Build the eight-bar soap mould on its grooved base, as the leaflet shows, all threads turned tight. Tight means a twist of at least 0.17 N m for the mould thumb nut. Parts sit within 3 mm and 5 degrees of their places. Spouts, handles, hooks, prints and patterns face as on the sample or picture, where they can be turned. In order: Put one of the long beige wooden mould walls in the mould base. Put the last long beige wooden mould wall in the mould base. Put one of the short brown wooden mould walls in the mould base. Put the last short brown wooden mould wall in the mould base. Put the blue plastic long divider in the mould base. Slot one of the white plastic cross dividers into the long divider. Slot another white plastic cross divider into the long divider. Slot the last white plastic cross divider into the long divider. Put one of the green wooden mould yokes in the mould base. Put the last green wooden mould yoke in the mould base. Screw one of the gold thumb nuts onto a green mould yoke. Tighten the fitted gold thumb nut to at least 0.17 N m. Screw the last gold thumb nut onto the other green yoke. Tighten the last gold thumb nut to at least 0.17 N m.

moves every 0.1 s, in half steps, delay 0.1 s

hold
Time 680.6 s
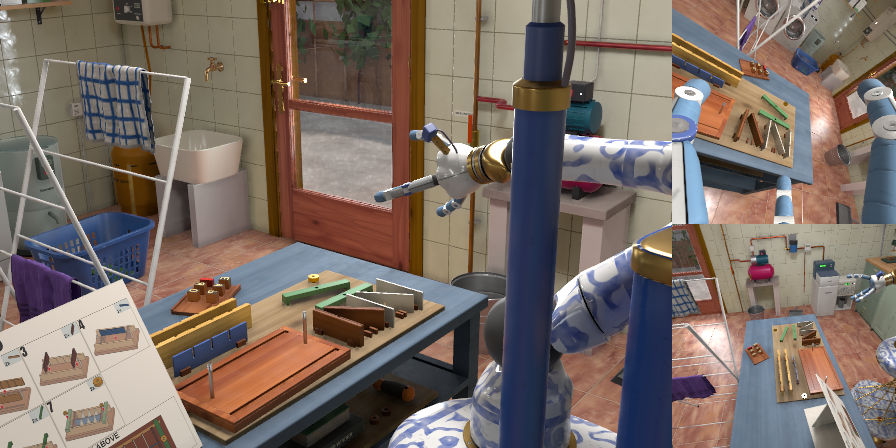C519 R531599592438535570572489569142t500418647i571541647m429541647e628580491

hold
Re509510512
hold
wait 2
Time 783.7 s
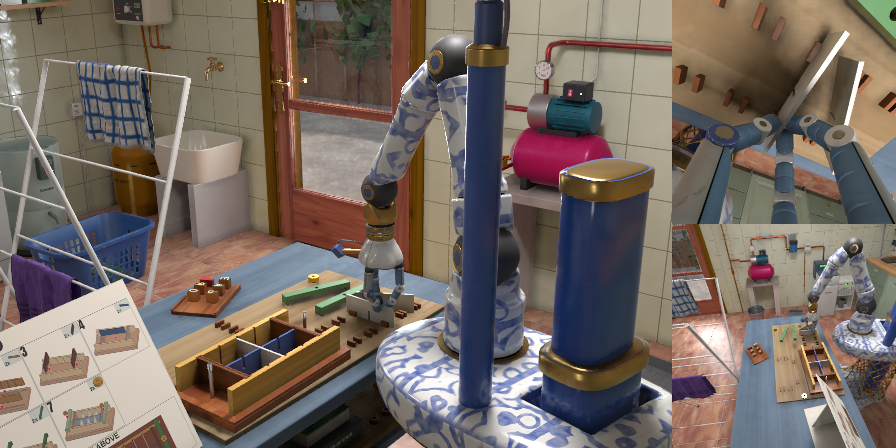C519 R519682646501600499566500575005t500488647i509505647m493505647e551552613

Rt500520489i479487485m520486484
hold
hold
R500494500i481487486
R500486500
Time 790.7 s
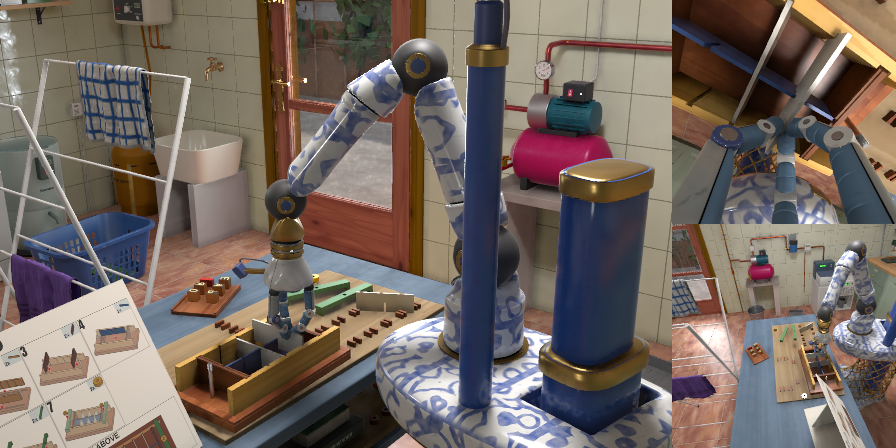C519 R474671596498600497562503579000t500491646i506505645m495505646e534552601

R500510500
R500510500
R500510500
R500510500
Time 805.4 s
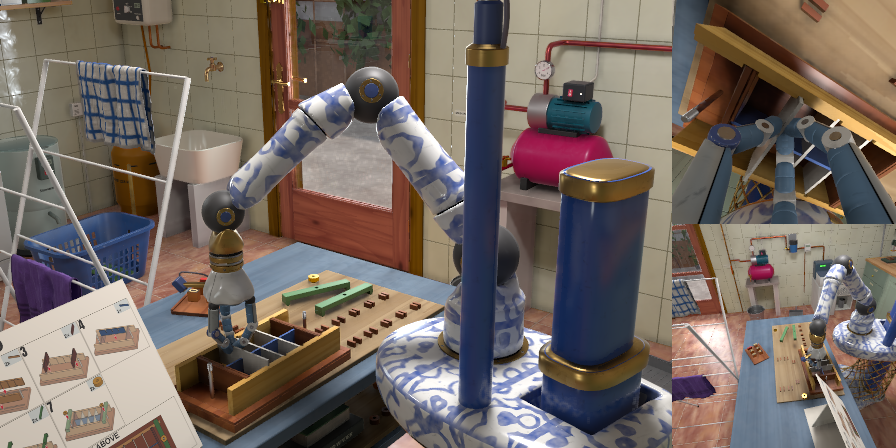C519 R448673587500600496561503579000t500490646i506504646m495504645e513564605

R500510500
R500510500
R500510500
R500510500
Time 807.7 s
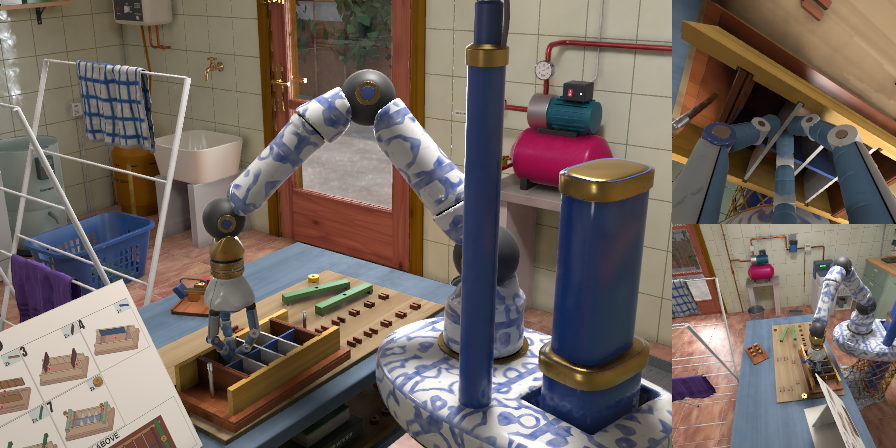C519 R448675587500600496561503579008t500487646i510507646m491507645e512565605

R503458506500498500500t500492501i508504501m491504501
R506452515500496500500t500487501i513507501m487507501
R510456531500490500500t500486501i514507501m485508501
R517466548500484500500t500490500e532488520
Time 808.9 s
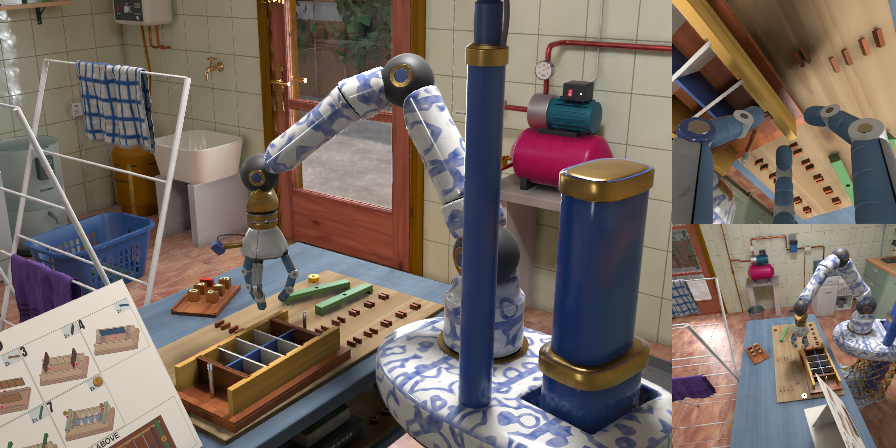C519 R462666626500600497519502598045t500470647i526515647m474515647e530561619

R539514607503464499500e532522550
R541512608503464499500
R541514608503464499500
R538514604502464501500
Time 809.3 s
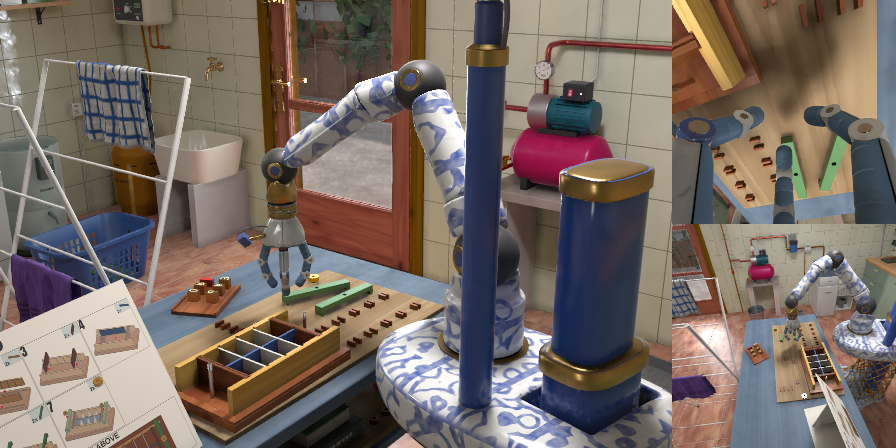C519 R471669649501600498493502600045t500470647i526515647m474515647e537565629

R538514604502464501500
R540514605503464499500
R534518595503468499500e525540546
R530522581501472498500
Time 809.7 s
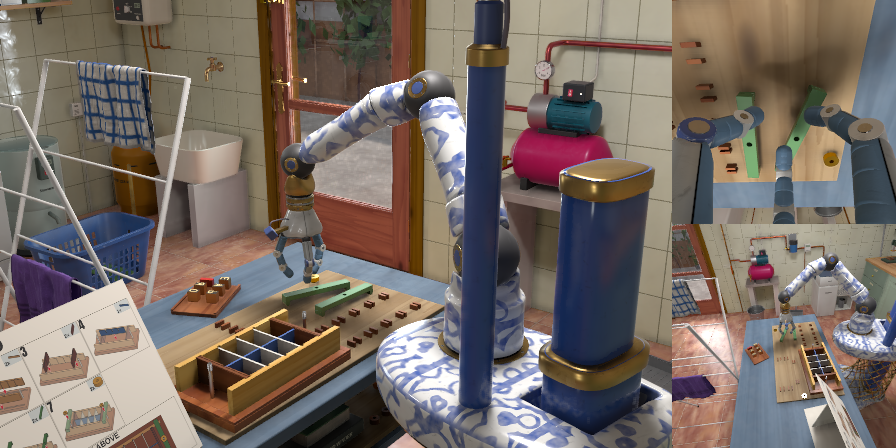C519 R479672671501600499468501595045t500470647i526515647m474515647e543571639

R524524564500478500500
R517524544502484501500
R510520524
R503514511503496499500
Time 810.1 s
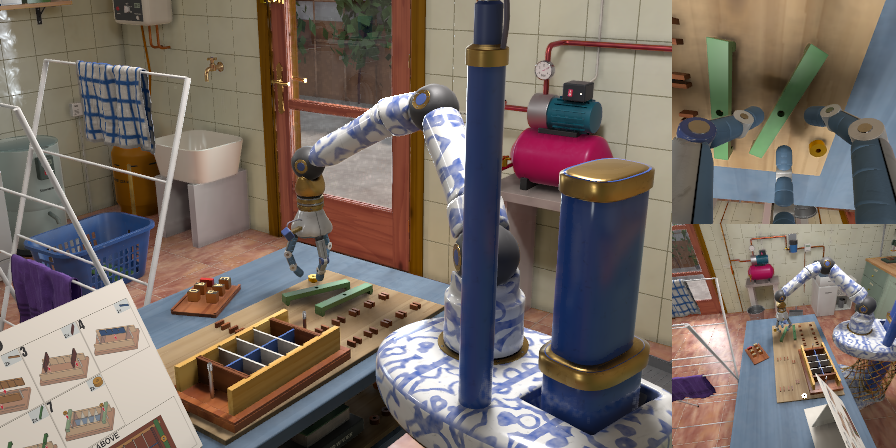C519 R483677683501600499454501589045t500470647i526515647m474515647e546579646

R501508503
hold
hold
hold
R500506500
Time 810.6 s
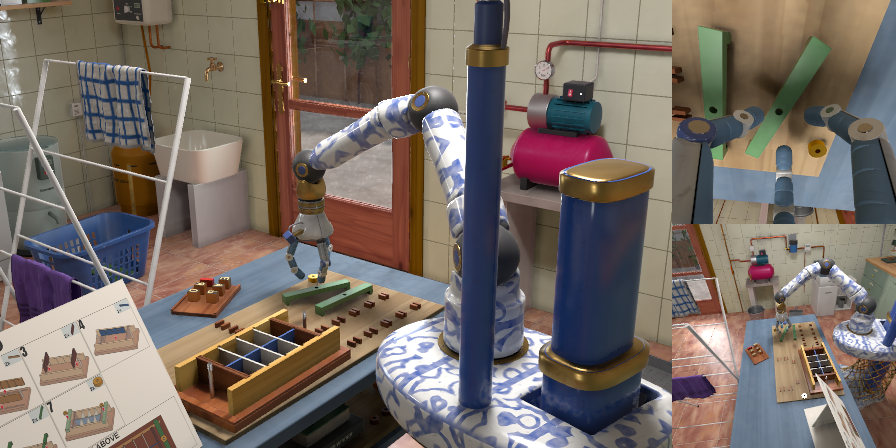C519 R483679684501600500453500588045t500470647i526515647m474515647e546580647

R501514498
R501522498
R500526500
R500526500
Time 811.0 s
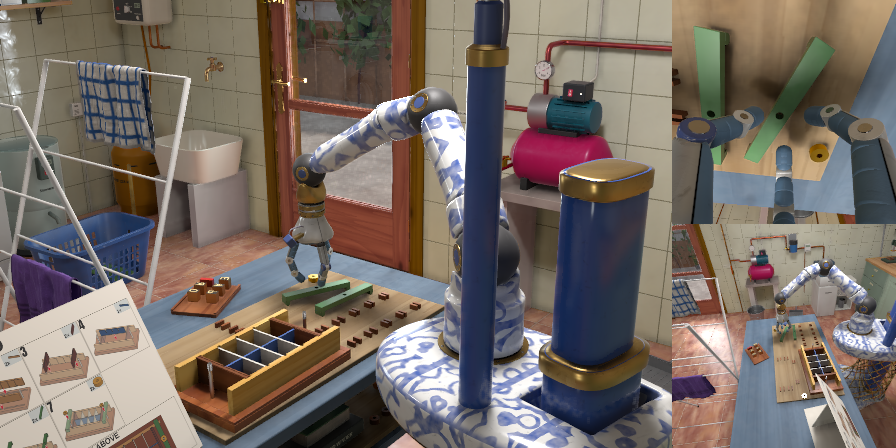C519 R483682683501600500453501589045t500470647i526515647m474515647e545581648

R500524500t500503500i497498500m503498500
R500518500t500508500i492496500m507496500
R500512500t500504500i497498500m503498500
Rt500506498i492495497m508495497
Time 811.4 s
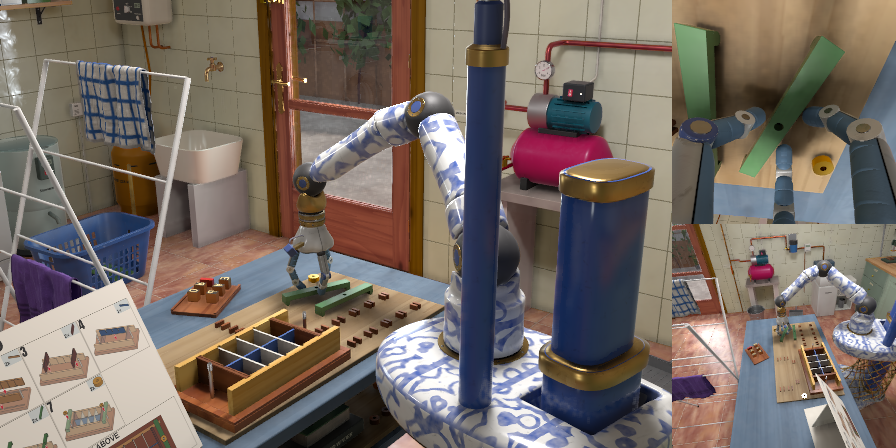C519 R483687684501600500454501589039t500473647i524514647m476514647e544583649

Rt500512496i485491493m516491493
R500500500t500518492i478487488m523487488
Rt500518492m518488490
Rt500519491i489489493m510489493
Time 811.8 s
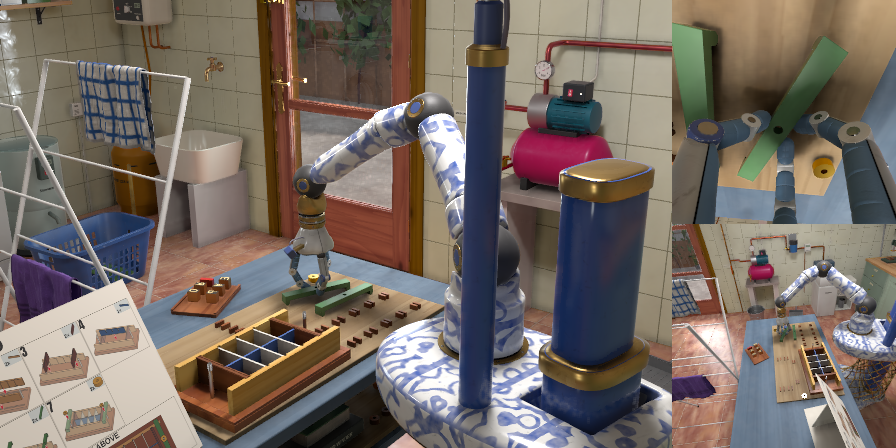C519 R483687684501600500454500589019t500478646i512510643m489510643e544584649

Rt500518492i491490494m509490494
R500498500
R500494500
R500486500
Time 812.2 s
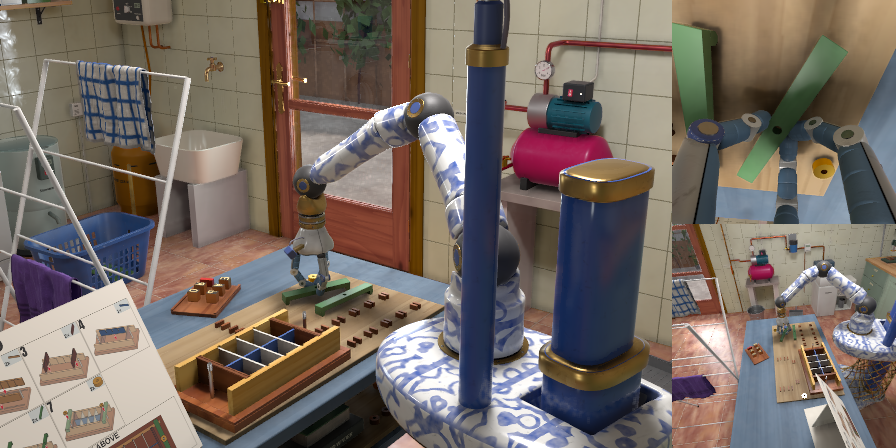C519 R483687684501600500454500589014t500478646i507509641m494509641e544584649

R500476500
R500472500
R500474500
R500482500
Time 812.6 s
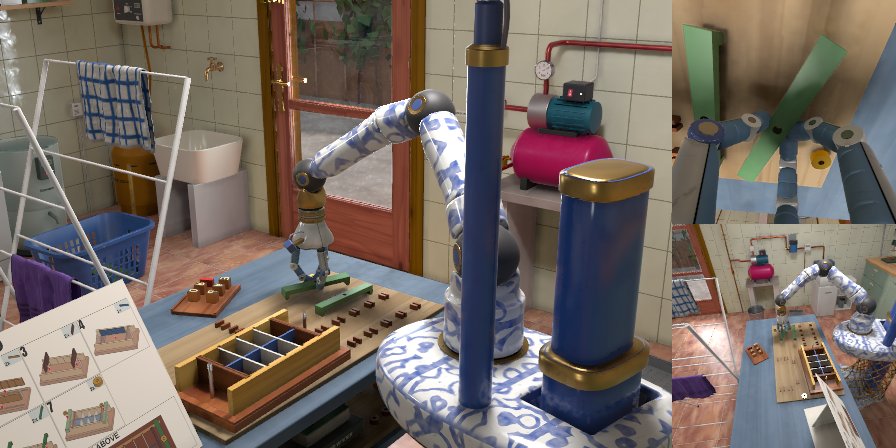C519 R483683684501600500453500589014t500477646i507509641m494509641e545582648

R500490500
hold
hold
hold
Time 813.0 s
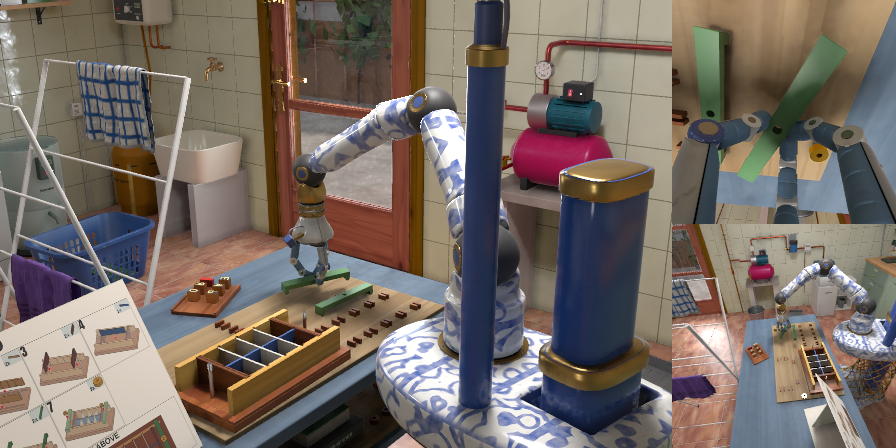C519 R483681684501600500454500589014t500477646i507509641m494509641e545581647

R500496496500502500500
R500492488500506500500
R500488475499512502500e508484491
R500484463499518502500e511478485
R499478449496526503500
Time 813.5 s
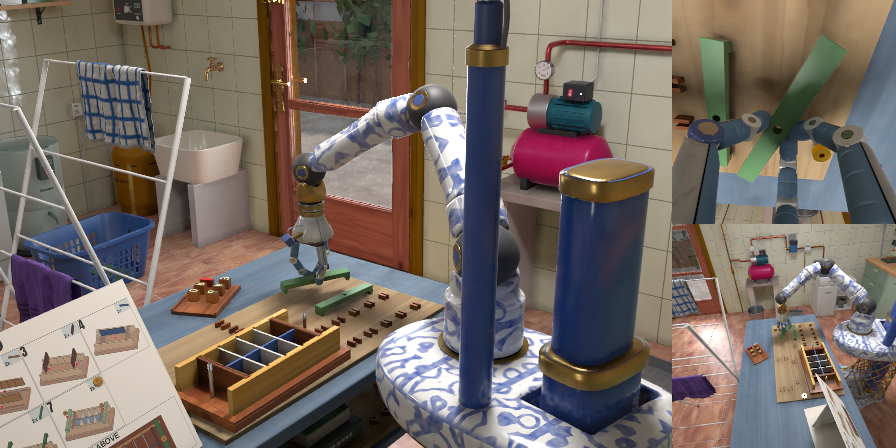C519 R483680681501600500457500590014t500477646i507509641m494509641e545579646

R497476436495532502500
R497474427495536502500
R497474423495538502500
R497474423494538503500
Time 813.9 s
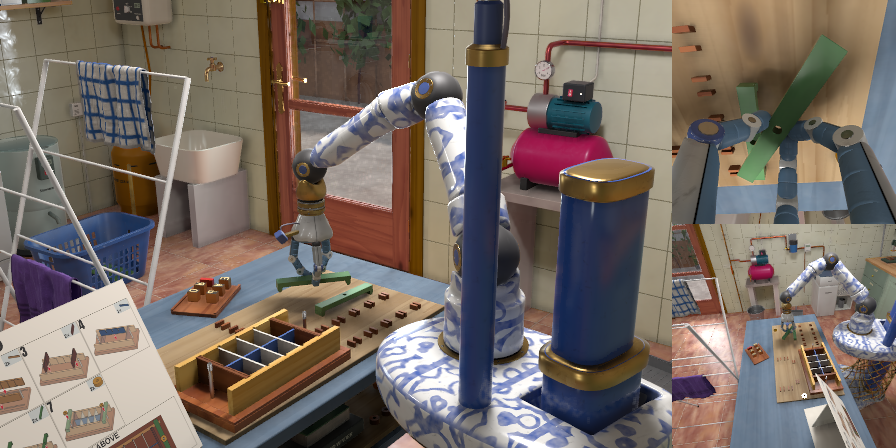C519 R483675668499600498478502598014t500477646i507509641m494509641e546571639

R496474425494538503500
R499474424493538501500
R497474423493538501500
R497474423493538501500
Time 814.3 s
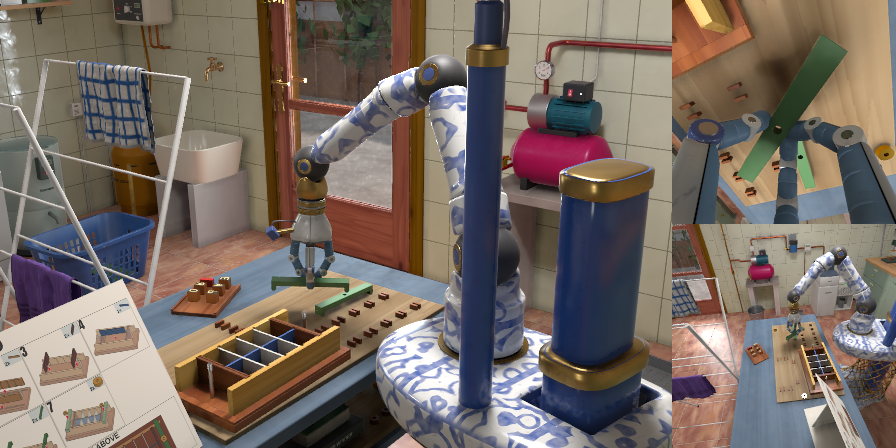C519 R482670652496600495506505600014t500477646i507509641m494509641e547562629

R496476425493538501500e508470454
R499476424491538500500
R498476426491538500500
R496478425491536500500
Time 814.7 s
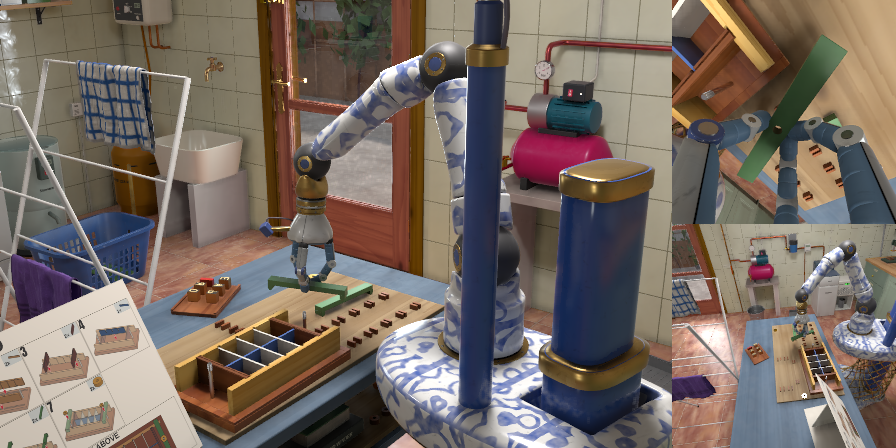C519 R482665636494599492533510594014t500477646i507509641m494509641e548555618

R496484429491534500500
R498496442493530501500
R499508453496524500500
R500518468496516500500
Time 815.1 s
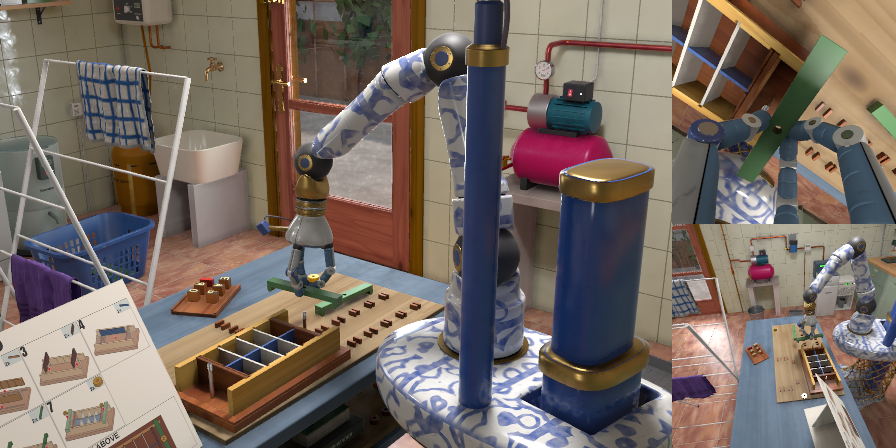C519 R481662621491599488555515582014t500477646i507509641m494509641e548551608

R500522479496510500500
R500522491
R501518498
R500510500
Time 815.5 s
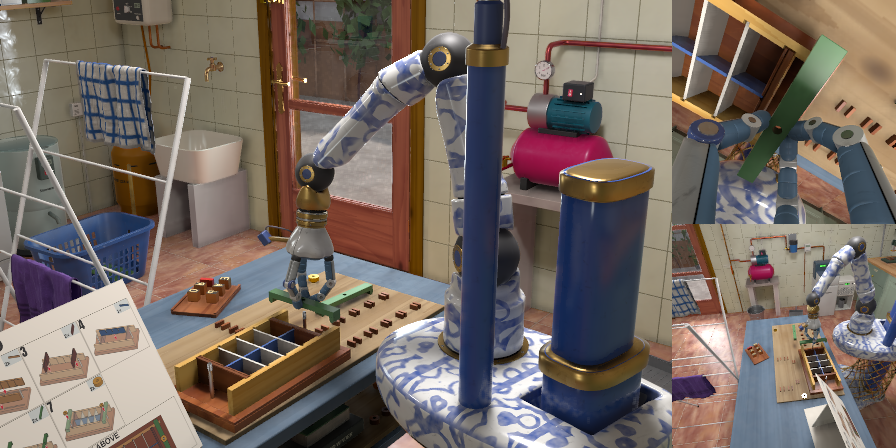C519 R481666616490599487562516577014t500477646i507509641m494509641e547551608

hold
hold
R502502501
R502504501
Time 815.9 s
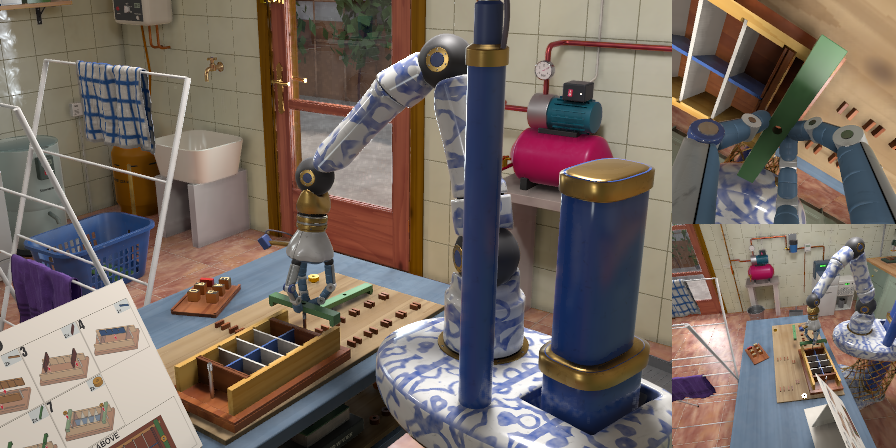C519 R481667616490599487562516577014t500477646i507509641m494509641e546551609

R500506500
R500506500
R500508500
R500508500
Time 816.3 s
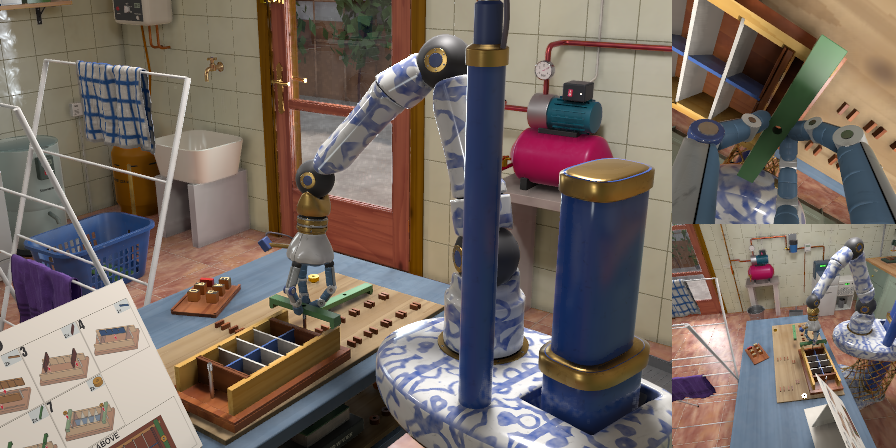C519 R481669616490599487562516577014t500477646i507509641m494509641e546552610

R500506500
R501504498
hold
R500500500
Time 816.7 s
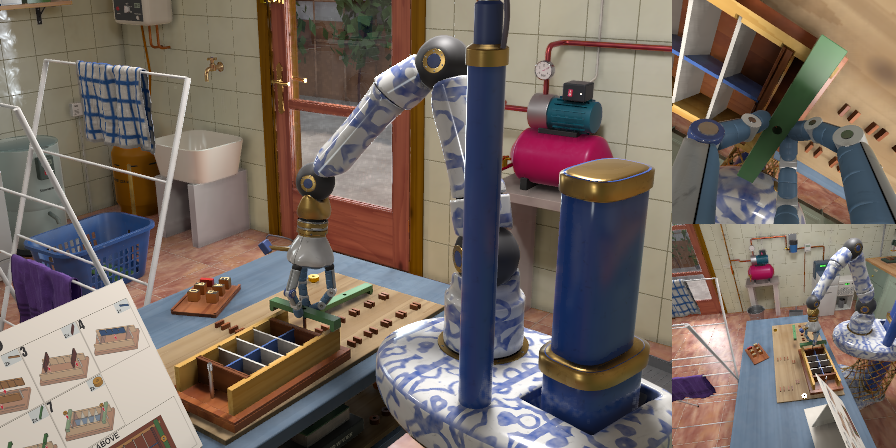C519 R482670616490599487562516577014t500477646i507509641m494509641e545552611

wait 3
R500502500
R500506500
R500510500
R500510500
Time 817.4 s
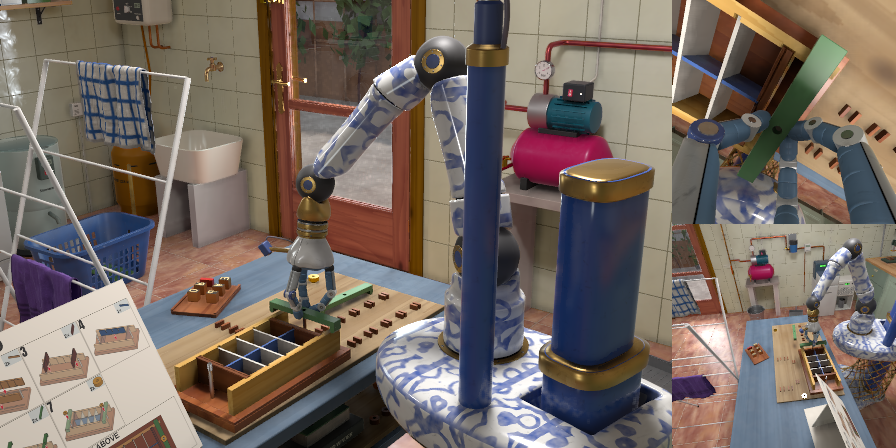C519 R481671616490599487562516577014t500477646i507509641m494509641e545553611

R500510500
R500510500
R500510500
R500508500
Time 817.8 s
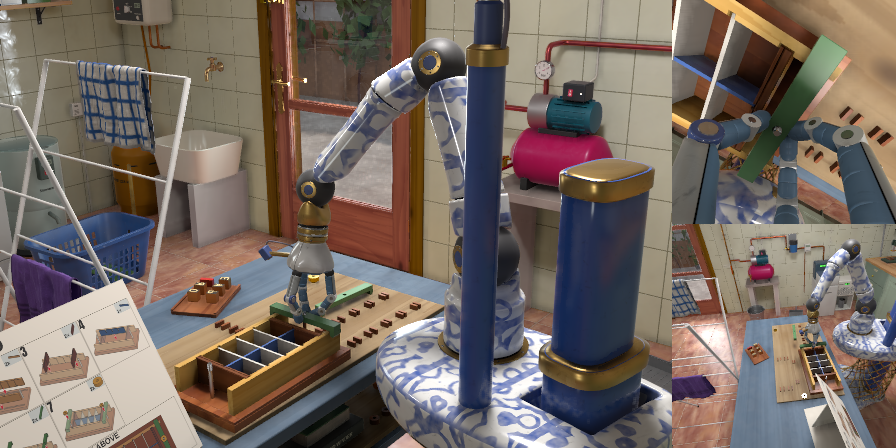C519 R481673616490599487562516577014t500477646i507509641m494509641e544553613

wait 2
Rt500514494i493492495m506493495
Rt500505499i498497499m502497499
Rt500499500i501500500m499500500
Rt500499500i501501500m499501500
R500502500t500499499i502501500m498501500
Rt500499499i502501500
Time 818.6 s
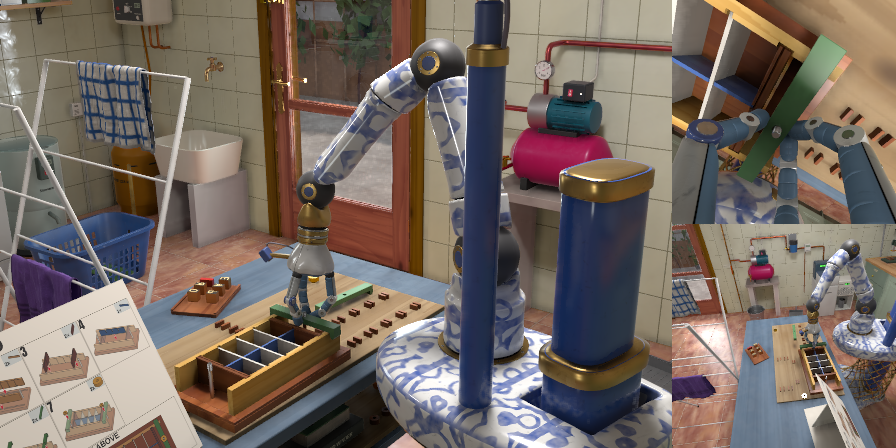C519 R481674616490599487562516577017t500475647i508510642m493510642e543554613

Rm498500500
Rt500499500
Rm499500500
hold
Rt500501500
Rt500502500
hold
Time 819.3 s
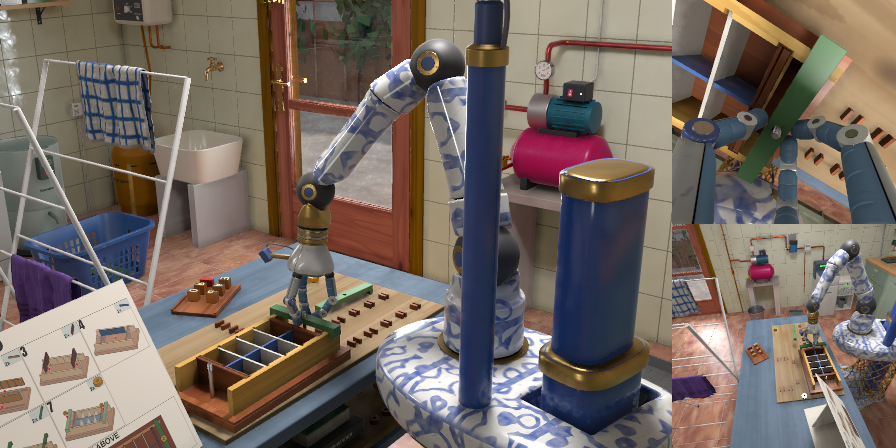C519 R481674616490599487562516577020t500475646i509511642m491511642e543554613

Rt500499500i502501500m498501500
R500496500t500499500
R500490500
R499480502t500497500i509503503m491503503
R499468502t500498500i510502504m489502504e515490485
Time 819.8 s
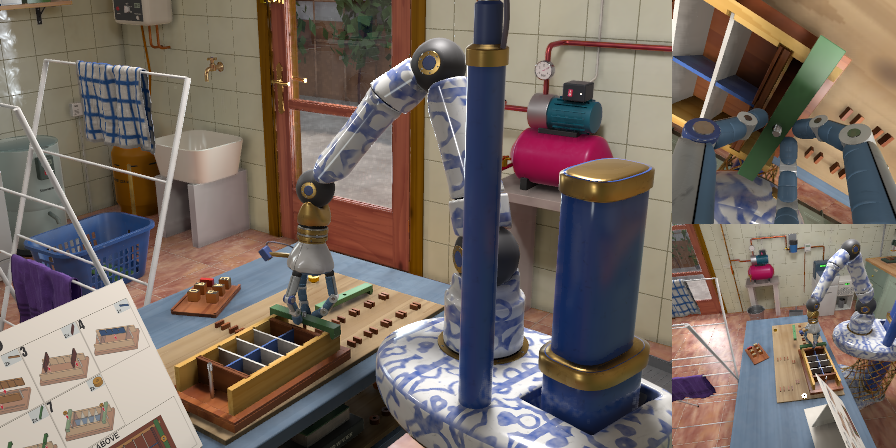C519 R481673617490599487562516577023t500474646i511512642m489512642e543554613

R503458504501496498500t500496500i512503504m487503504e521488479
R505454512503492499500i509502502e523486476
R508460527503480502500i506502501m494502501
R512472544506468501500
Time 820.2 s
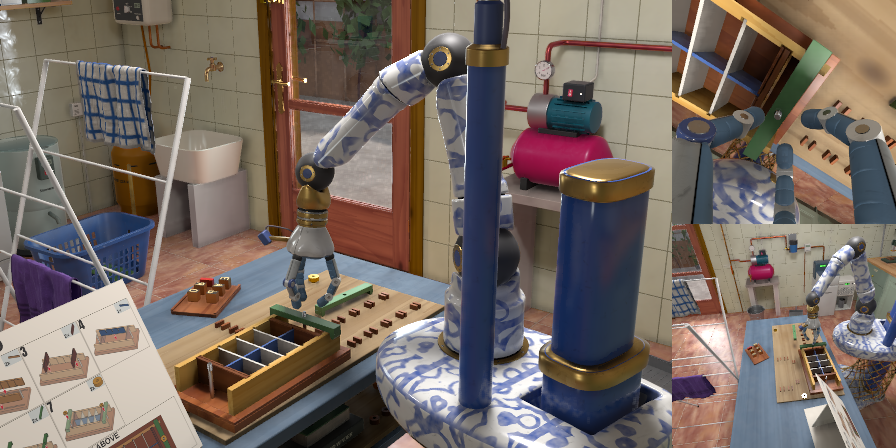C519 R482664618491599488559515580041t500470646i524515646m477514646e547551608

R520490562508454502500
R524506575509444500500
R527518586509436500500
R528522594511432501500i501500501
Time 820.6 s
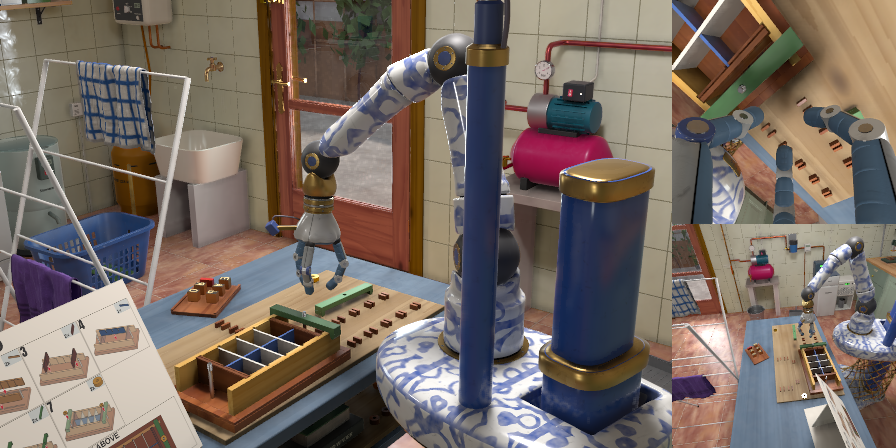C519 R486663632494599491527511596044t500470646i525515646m474515646e551552612

R530524595511430501500e519532564
R531526593512430500500e521536565
R529526592510430499500
R528526589511430497500
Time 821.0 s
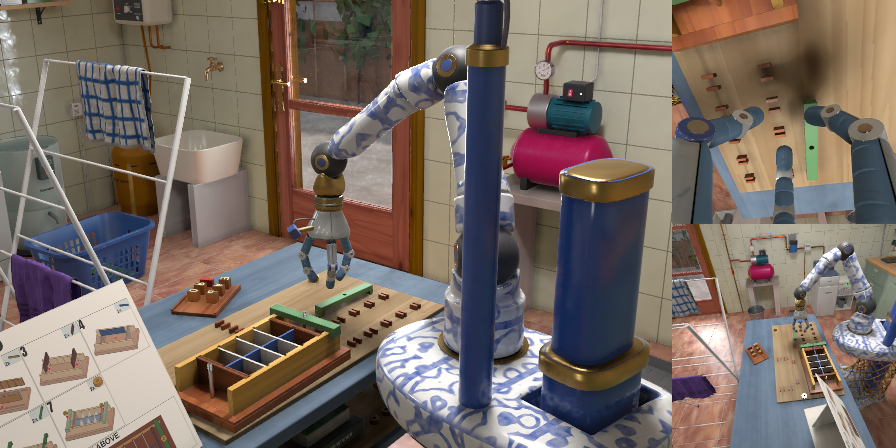C519 R492668652497600495477504597045t500469646i526516647m474515646e554558625

R527530584509436496500
R523532573506444497500
R517532555505458498500
R512528539504470497500
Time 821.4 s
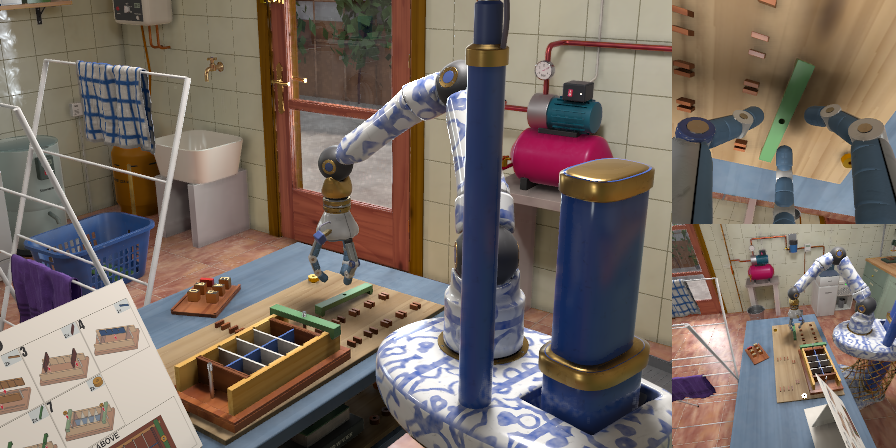C519 R498674669500600499438501578045t500469646i526516647m474515646e558567636

R507522520504482497500
R502516508503492499500
R499508502
hold
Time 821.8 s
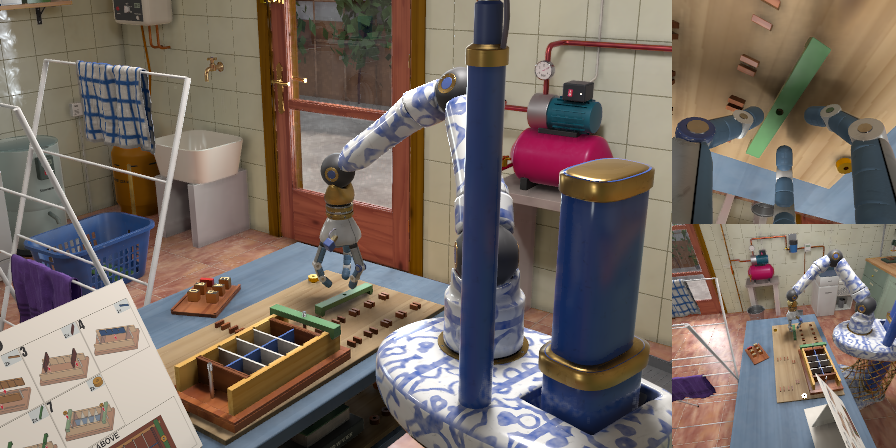C519 R499679673501600501429500571045t500469646i526516647m474515646e558570640

hold
hold
R500504500
R500512500
R501522498e502514513
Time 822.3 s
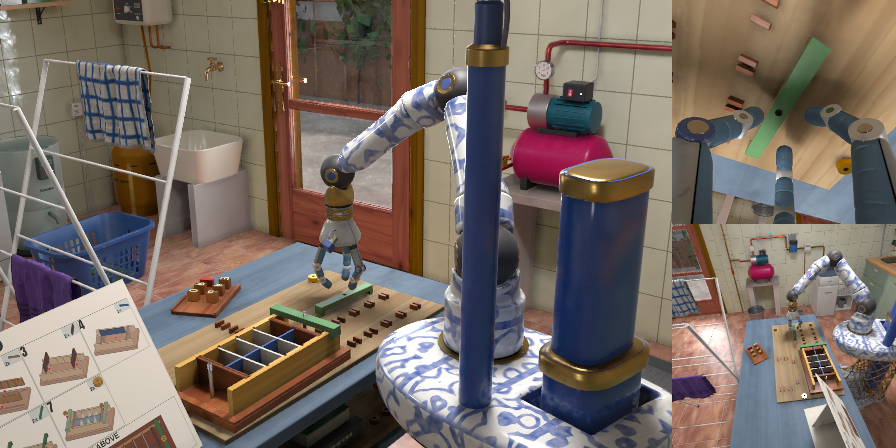C519 R499680673501600501430500571045t500469646i526516647m474515646e557571641

R501526498e500516516
R502526501e497514514
R500524500500498500500t500502501i497498500m501499501e494512510
R500520500t500507501i492495500m506496501
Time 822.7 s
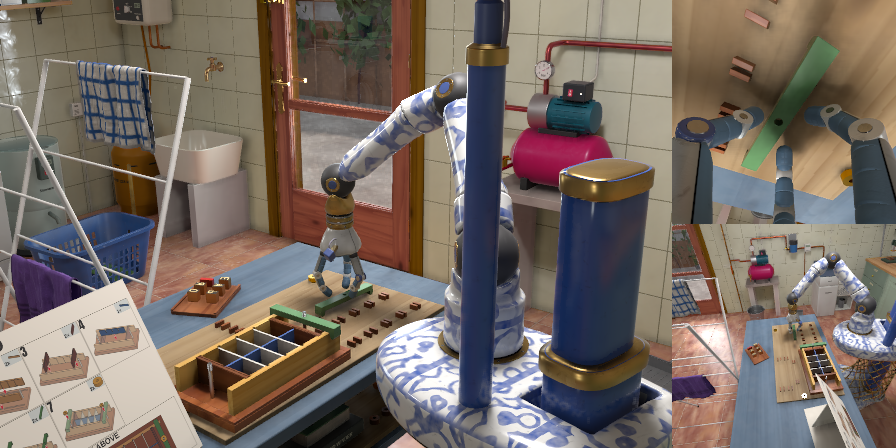C519 R499685673501600501430500571045t500470646i526516647m474515646e557573643

R500512500t500511500i490494499m509494500
Rt500505499i493496498m506496498
Rt500502500i498499500m502499500
Rt500502499i499499499m502499499
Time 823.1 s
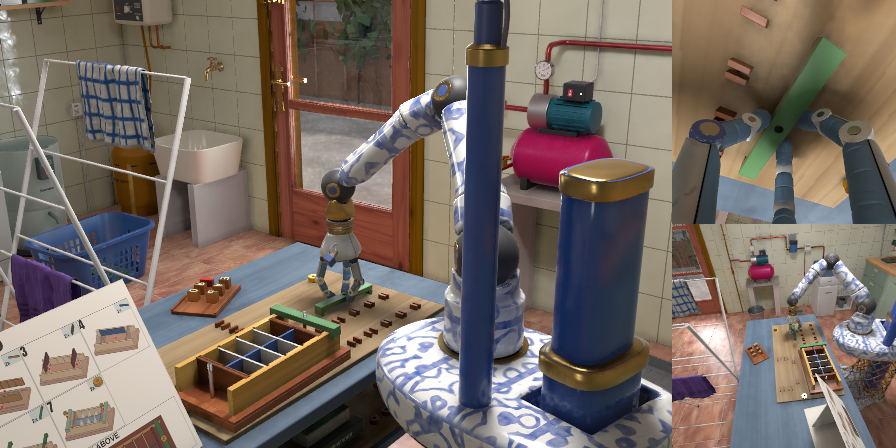C519 R499687673501600501429500570029t500476647i518511646m481511646e556575645

Rt500511496i491494496m510494496
Rt500517492i482489490m518488490
Rt500520490i479486487m521486487
Rt500519491i483487489
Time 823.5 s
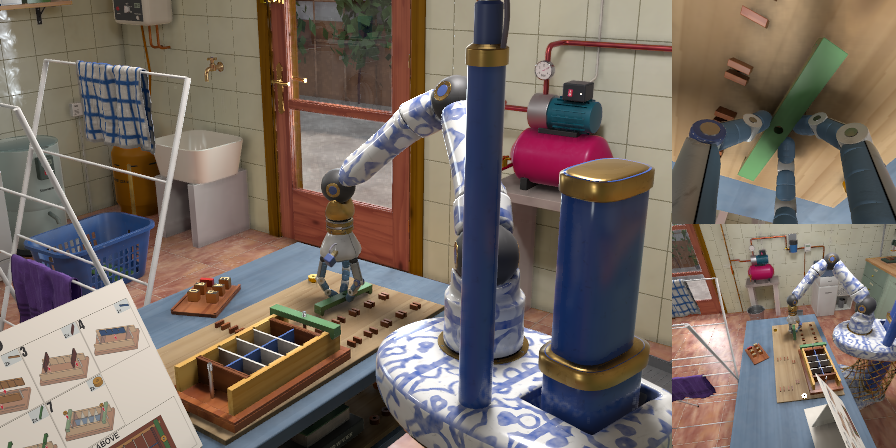C519 R499687673501600501429500570018t500478646i510510643m489510643e556575644

R500494500t500520491i491488493m510488493
R500488500t500519491i493488494m507489494
R500478500i494488495
R502470501
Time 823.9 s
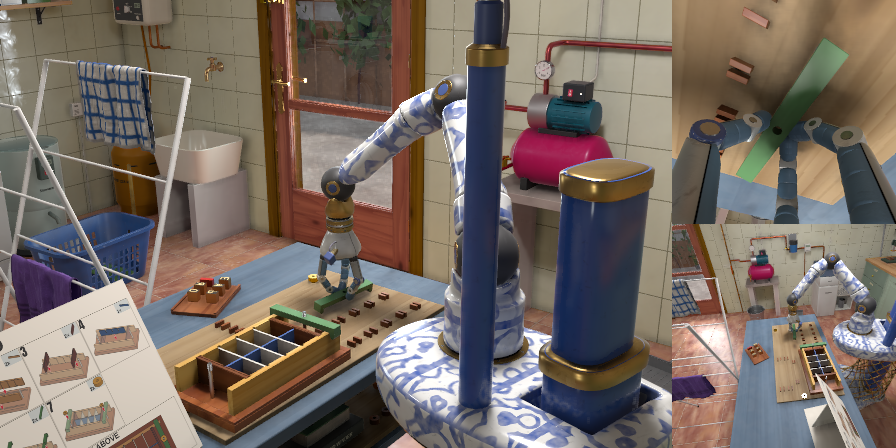C519 R499685673501600501429500570014t500478646i506509642m493509642e557574644

R502474501i494487495m506488495
R500482500
Ri495486495m505487495
R500496500
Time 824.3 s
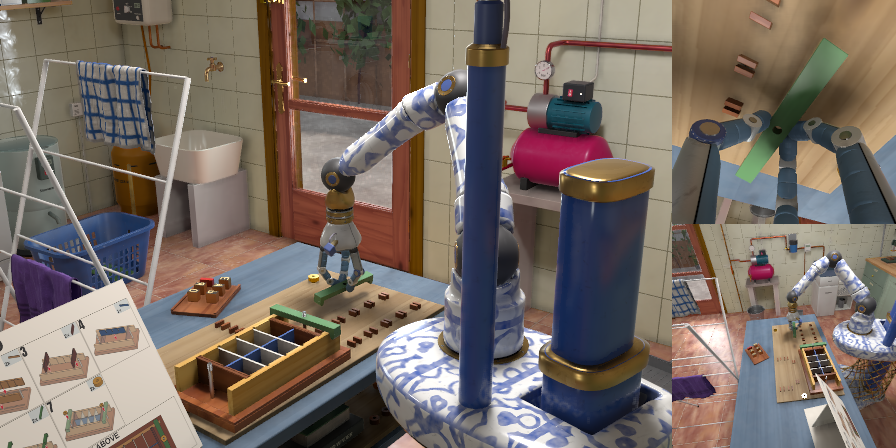C519 R499681673501600501429500570014t500478646i506509642m493509642e558572642

Rt500518491i497487495m504487495
Rt500518492i499487496m502488496
Rt500517493i500488497m501489497
R500492500t500518492i501488497
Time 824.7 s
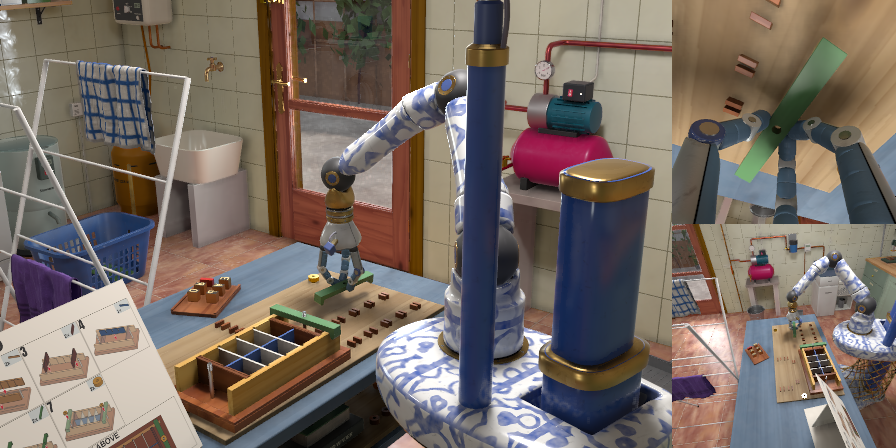C519 R499681673501600501429500570014t500477647i507508642m492508642e558572642

R500484500t500518492m500489497
R500470500t500518492i502489498m499490498
R498458499t500516493i495493495m506493495
R497444496
